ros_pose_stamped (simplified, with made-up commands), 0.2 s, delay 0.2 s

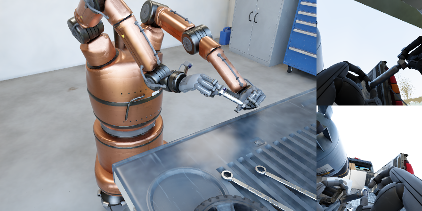R 662 -57 983, 77 51 -38, 60 -37 71, 11, tips 14 22 91, 14 56 91, 5 36 62, -8 34 55. L 718 -25 954, 31 -95 -10, -52 -8 -85, 7, tips 14 -25 90, 15 -52 91, 5 -38 52, -8 -36 47. Camera 1070 -562 1326, -69 50 -52, 59 81 -1
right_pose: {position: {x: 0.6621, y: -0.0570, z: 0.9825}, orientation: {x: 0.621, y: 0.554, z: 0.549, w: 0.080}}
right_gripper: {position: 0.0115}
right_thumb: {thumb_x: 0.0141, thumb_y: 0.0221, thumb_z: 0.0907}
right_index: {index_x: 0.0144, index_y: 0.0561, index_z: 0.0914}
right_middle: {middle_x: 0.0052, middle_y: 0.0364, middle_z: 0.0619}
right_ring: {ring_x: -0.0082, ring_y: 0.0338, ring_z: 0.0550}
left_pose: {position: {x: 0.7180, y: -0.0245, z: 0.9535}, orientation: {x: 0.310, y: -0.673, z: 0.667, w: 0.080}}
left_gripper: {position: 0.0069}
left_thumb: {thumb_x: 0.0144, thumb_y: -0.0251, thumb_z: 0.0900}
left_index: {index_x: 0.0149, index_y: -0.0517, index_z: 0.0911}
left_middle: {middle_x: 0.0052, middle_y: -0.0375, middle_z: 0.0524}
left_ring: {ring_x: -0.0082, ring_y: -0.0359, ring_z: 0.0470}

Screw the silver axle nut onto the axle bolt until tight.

right_pose: {position: {x: 0.6688, y: -0.0526, z: 0.9787}, orientation: {x: 0.621, y: 0.554, z: 0.549, w: 0.078}}
right_gripper: {position: 0.0075}
right_thumb: {thumb_x: 0.0142, thumb_y: 0.0218, thumb_z: 0.0907}
right_index: {index_x: 0.0156, index_y: 0.0492, index_z: 0.0915}
right_middle: {middle_x: 0.0052, middle_y: 0.0368, middle_z: 0.0614}
right_ring: {ring_x: -0.0082, ring_y: 0.0338, ring_z: 0.0551}
left_pose: {position: {x: 0.7181, y: -0.0245, z: 0.9538}, orientation: {x: 0.310, y: -0.673, z: 0.666, w: 0.080}}
left_gripper: {position: 0.0000}
left_thumb: {thumb_x: 0.0161, thumb_y: -0.0334, thumb_z: 0.0869}
left_index: {index_x: 0.0161, index_y: -0.0442, index_z: 0.0874}
left_middle: {middle_x: 0.0052, middle_y: -0.0375, middle_z: 0.0523}
left_ring: {ring_x: -0.0082, ring_y: -0.0359, ring_z: 0.0469}
